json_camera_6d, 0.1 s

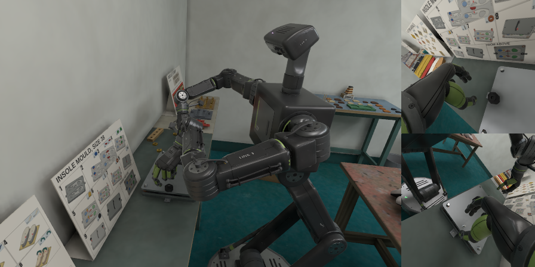R -67 37 1259, -6 91 41, 29 41 -87, 48, tips 15 15 125, 23 78 125, 6 78 125, -10 40 66, -22 39 59. L -132 173 945, -6 89 45, 76 -25 60, 44, tips 15 -17 124, 23 -76 125, 6 -77 125, -10 -40 66, -22 -39 59. Base. Camera 699, 5 -90 -44
{"right": {"position": [-0.067, 0.037, 1.259], "rotation": [0.955, -0.066, 0.290, 0.291, 0.408, -0.865], "gripper": 0.048, "thumb": [0.015, 0.015, 0.125], "index": [0.023, 0.078, 0.125], "middle": [0.006, 0.078, 0.125], "ring": [-0.010, 0.040, 0.066], "little": [-0.022, 0.039, 0.059]}, "left": {"position": [-0.132, 0.173, 0.945], "rotation": [-0.653, -0.372, 0.660, 0.755, -0.252, 0.605], "gripper": 0.044, "thumb": [0.015, -0.017, 0.124], "index": [0.023, -0.076, 0.125], "middle": [0.006, -0.077, 0.125], "ring": [-0.010, -0.040, 0.066], "little": [-0.022, -0.039, 0.059]}, "base": [0.000, 0.000, 0.000]}

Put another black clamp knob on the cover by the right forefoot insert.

{"right": {"position": [-0.053, 0.009, 1.319], "rotation": [0.897, -0.147, 0.417, 0.440, 0.404, -0.802], "gripper": 0.048, "thumb": [0.015, 0.015, 0.125], "index": [0.023, 0.079, 0.125], "middle": [0.006, 0.079, 0.125], "ring": [-0.010, 0.040, 0.065], "little": [-0.021, 0.039, 0.060]}, "left": {"position": [-0.130, 0.169, 0.972], "rotation": [-0.883, -0.252, 0.396, 0.465, -0.363, 0.807], "gripper": 0.044, "thumb": [0.015, -0.017, 0.124], "index": [0.023, -0.076, 0.125], "middle": [0.006, -0.077, 0.125], "ring": [-0.010, -0.040, 0.066], "little": [-0.021, -0.039, 0.060]}, "base": [0.000, 0.000, 0.000]}
